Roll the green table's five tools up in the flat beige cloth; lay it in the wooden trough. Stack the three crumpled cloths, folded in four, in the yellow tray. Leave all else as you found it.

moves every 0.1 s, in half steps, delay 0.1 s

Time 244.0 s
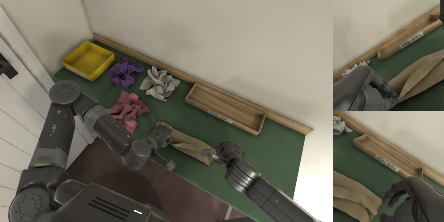C558 R553677316485598509545499589017t515531624i524563625m506563625r490541566l479539560e599619227 L506684333521597516456524413000t514460625i524452625m506451626r490460560l479461554e420637349

L496500495503504500500l500499498
L493502492503504500500e497496500
L492504491503506500500r500499498l500499499
L490506493504506498500l500499499
L492508494506506499500r499499499
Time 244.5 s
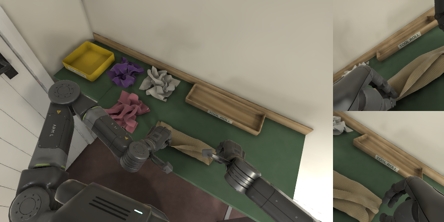C558 R553677316485598509545499589017t515531624i524563625m506563625r490541566l479539560e599619227 L504685331522596517452526416000t514460625i524452625m506451626r490459557l478459552e419637349

L494508495506504499500r499498499l500499499
L495508494504504498500
L495506494
L495506496503502500500
hold
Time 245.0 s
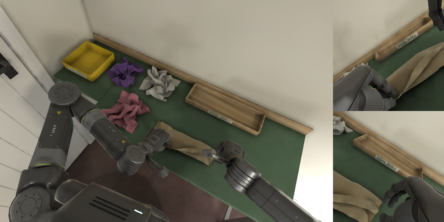C558 R553677316485598509545499589017t515531624i524563625m506563625r490541566l479539560e599619227 L503687331523595520450529418000t514460625i524452625m506451626r490457556l478458551e418639349

hold
hold
hold
hold
hold
